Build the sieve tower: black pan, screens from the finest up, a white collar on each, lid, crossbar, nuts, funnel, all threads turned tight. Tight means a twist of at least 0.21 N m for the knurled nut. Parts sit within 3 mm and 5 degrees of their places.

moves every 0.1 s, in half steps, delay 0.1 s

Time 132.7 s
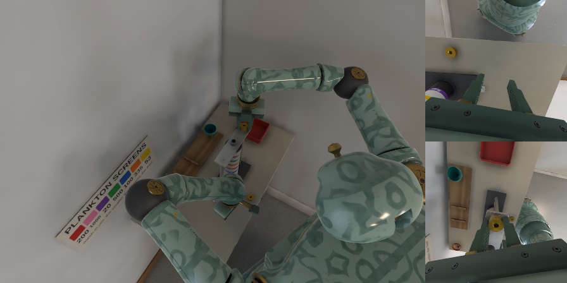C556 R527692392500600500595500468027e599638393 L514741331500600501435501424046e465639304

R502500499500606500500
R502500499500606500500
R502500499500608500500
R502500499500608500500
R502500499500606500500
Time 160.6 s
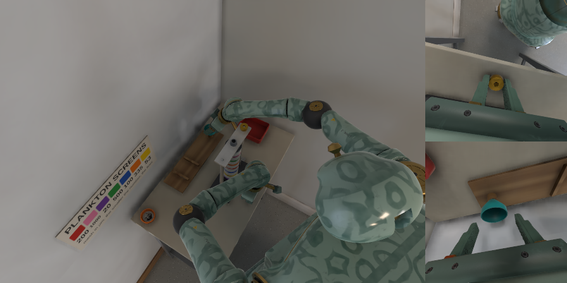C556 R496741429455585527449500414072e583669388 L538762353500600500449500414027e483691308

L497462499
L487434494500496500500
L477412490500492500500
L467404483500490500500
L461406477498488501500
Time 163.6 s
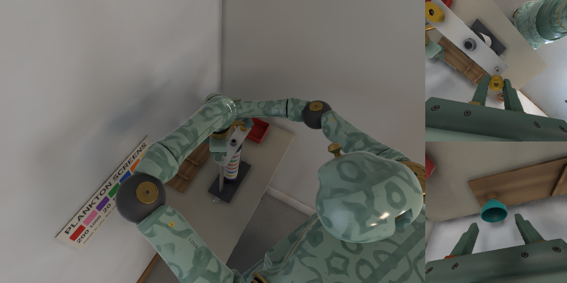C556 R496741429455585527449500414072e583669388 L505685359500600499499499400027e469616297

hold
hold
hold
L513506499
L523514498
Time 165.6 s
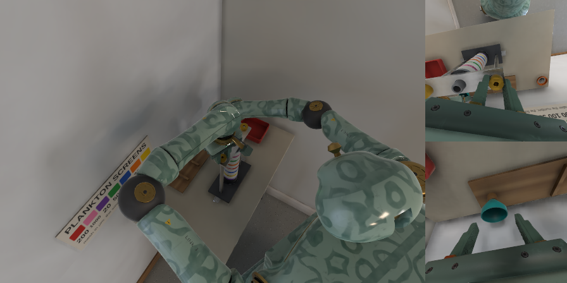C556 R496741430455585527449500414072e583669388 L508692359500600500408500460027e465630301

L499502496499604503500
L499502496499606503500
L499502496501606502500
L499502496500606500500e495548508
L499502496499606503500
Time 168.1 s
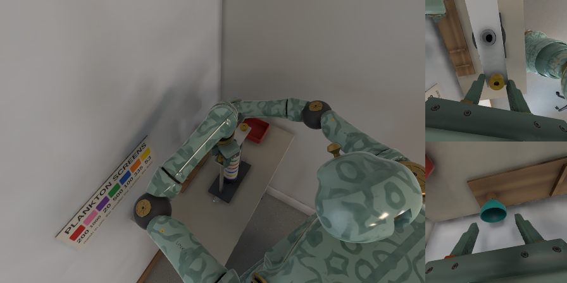C556 R496741429455585527449500414072e583669388 L508693359500600500557500418043e464659305

L501498497500454500500
L501498497500416500500
L502498499500398500500
L500498500500394500500
L500498500500394500500
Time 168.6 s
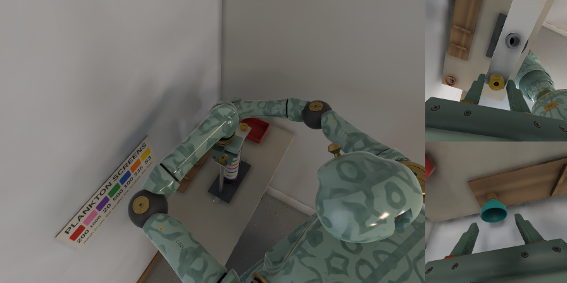C556 R496741429455585527449500414072e583669388 L508693359500600500598500478043e463650304

L500498500502394499500
L502498499502396499500
L502498499500394500500
L502498499499396498500
L502498499501396497500
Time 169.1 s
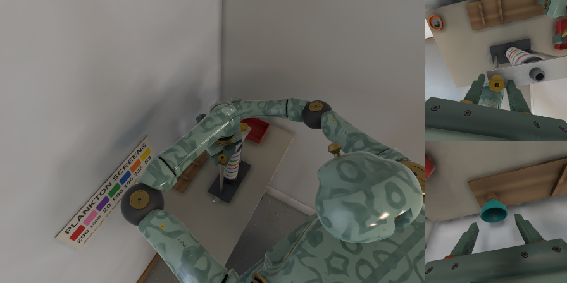C556 R496741429455585527449500414072e583669388 L508693359500600500570500571043e463639302

L499498498500396500500
L499498498500394500500
L502498499500394500500
L502498499499396498500
L502498499499396498500
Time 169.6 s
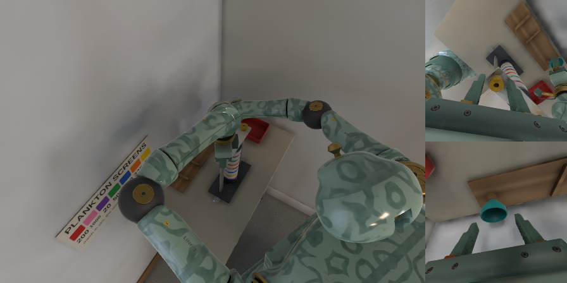C556 R496741429455585527449500414072e583669388 L508693359500600500477500597043e466628301

L502498499500396500500
L500498500500394500500
L502498499502394499500
L500498500502394499500e526456494
L501498497499394498500
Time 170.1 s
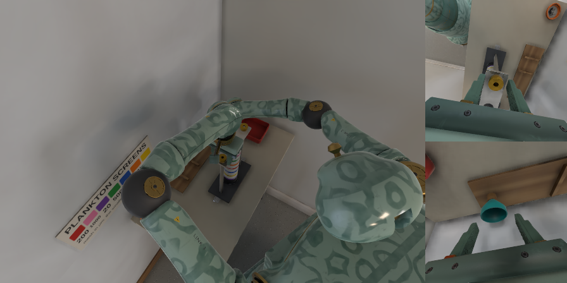C556 R496741429455585527449500414072e583669388 L508693359499600500405499532043e471617300

L502498499499396498500e516478498
L500500500499396498500e504496500
L499500498499394498500e500500500
L501498497500394500500e497500497
L502498499500394500500e497502499
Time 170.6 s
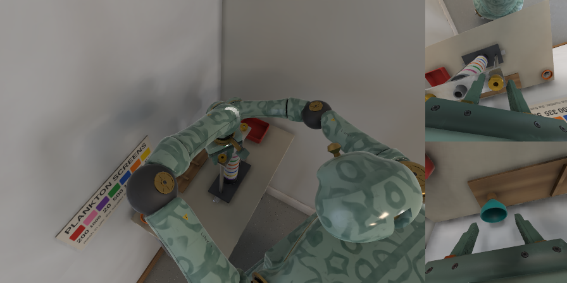C556 R496741429455585527449500414072e583669388 L508693359500600500422499437043e474614299

L502498499502394499500e500500500
L500500500502394499500e504494499
L499498498499400498500e506492498
L502498499499438498500
L502500499500478500500
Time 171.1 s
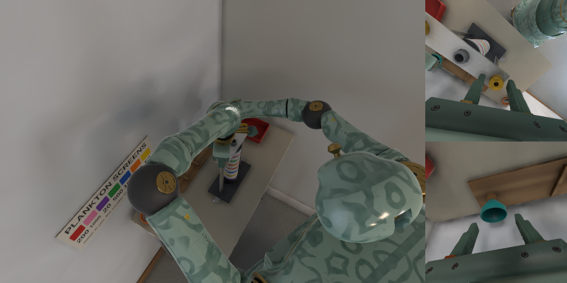C556 R496741429455585527449500414072e583669388 L508692359500600500497500400043e475612299

hold
hold
L499496498500502500479
L499496498500508500500
L499498498500546500500
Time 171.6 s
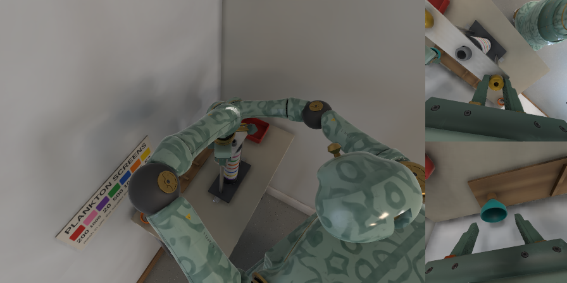C556 R496741429455585527449500414072e583669388 L508692359500600499497499400027e475612299

L499498498500586500500
L499498498501602502500
L499498498501606502500
L499498498500604500500
L499498498500606500500
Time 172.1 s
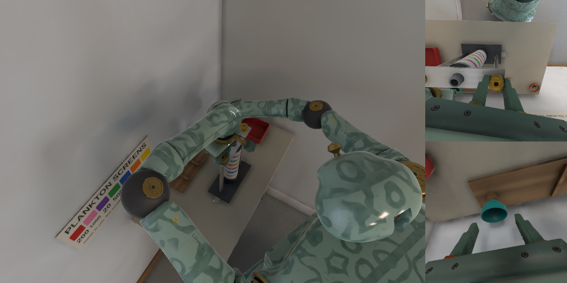C556 R496741429455585527449500414072e583669388 L508692359500600500419500442027e468623300

L499498496500606500500
L499498496500606500500
L499498496501604502500
L499500496501606502500
L499500496501606502500
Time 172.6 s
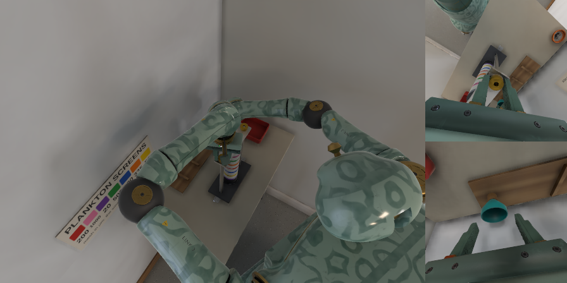C556 R496741430455585527449500414072e583669388 L508692359500600500407500538027e463634301

L499500496499606503500
L499500496499606503500
L499500496500606500500
L499500496500608500500e498546507
L499500496501606502500
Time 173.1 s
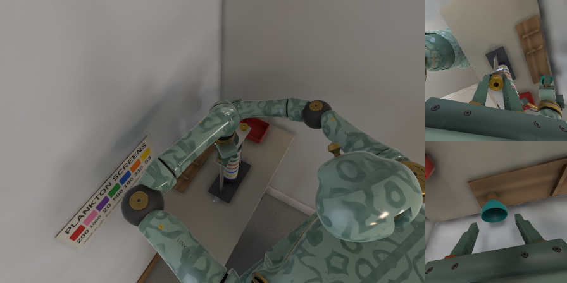C556 R496741430455585527449500414072e583669388 L508692359500600500483500599026e462646303

L499500496501606502500
L499500496501604502500e505544507
L498500494501606502500
L498502494500606500500
L498502494500606500500
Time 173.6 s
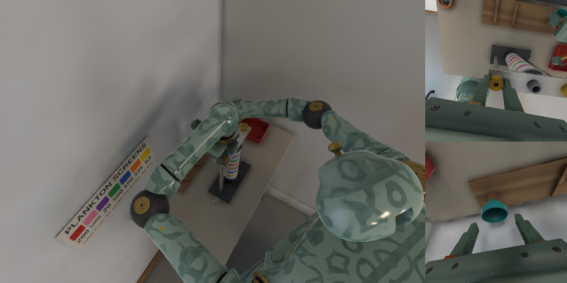C556 R496741430455585527449500414072e583669387 L508692360500600500575500567026e464657305

L498502494501606502500e503516503
L498502494500606500500e497498499
L498502494500606500500e497496499
L498502494499606503500e500504500
L497502493499606503500e500504500
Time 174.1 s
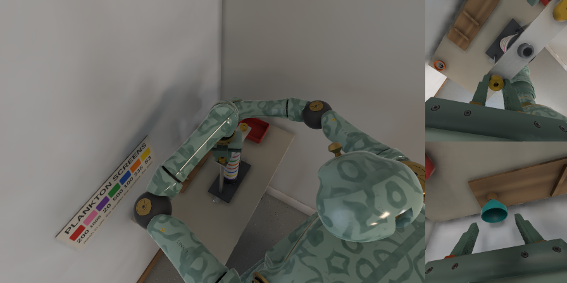C556 R496741430455585527449500414072e583669388 L508692360500600500596500473026e464659305

L497502493498608501500e499500498
L497502493498600501516e499498498
L495502493499560503500e500500500
L499500496500520500500e497496499
L504498499500504500500
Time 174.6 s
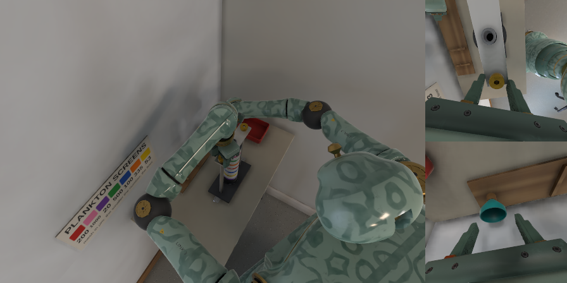C556 R495741429455585527449500414072e583669388 L507693359500600500558500418042e464659305

L504498499498492501500
L502498499500454500500
L502498499500416500500
L502498499500398500500
L500498500500394500500e495464493
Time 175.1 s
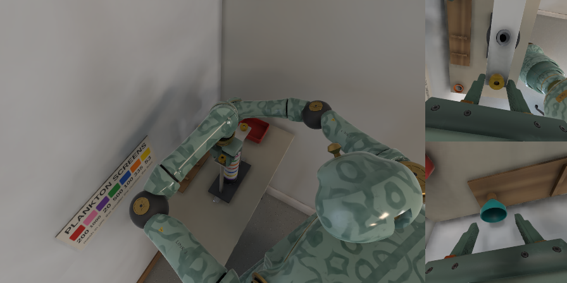C556 R496741429455585527449500414072e583669388 L508693359500600500591500459042e463652304

L500498500502394499500
L502498499502394499500
L501498497500396500500
L502498499499394498500
L500498500499394498500
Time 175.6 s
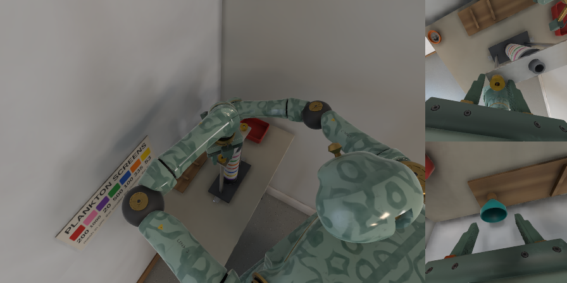C556 R496741429455585527449500414072e583669387 L508693359500600500583500555042e462642302

L500498500500394500500
L502498499500394500500
L502498499502394499500
L501498497500396500500
L501498497499396498500
